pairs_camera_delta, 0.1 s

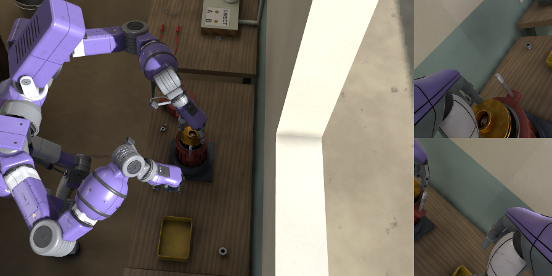R -114 144 1572, -4 53 85, 99 -6 9, 28, tips 15 17 124, 16 76 126, 6 43 74, -10 40 66. L -49 -11 1750, -4 54 84, -83 -49 27, 46, tips 15 -6 125, 16 -89 126, 6 -44 68, -10 -40 61. Base. Camera 2404, 4 -54 -84

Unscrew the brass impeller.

R: position x=+0 y=+0 z=+0 grip=-1 thumb thumb_x=+0 thumb_y=-1 thumb_z=+0 index index_x=+0 index_y=+0 index_z=+0 middle middle_x=+0 middle_y=+0 middle_z=+0 ring ring_x=+0 ring_y=+0 ring_z=+0 | L: position x=+1 y=+1 z=+0 rotation rx=+0.2 ry=-2.9 rz=-4.6 grip=-15 thumb thumb_x=+2 thumb_y=-35 thumb_z=-5 index index_x=+2 index_y=+33 index_z=-4 middle middle_x=+0 middle_y=+0 middle_z=-2 ring ring_x=+0 ring_y=-1 ring_z=-2 | base forward=+0 left=+0 turn_left=+0.0
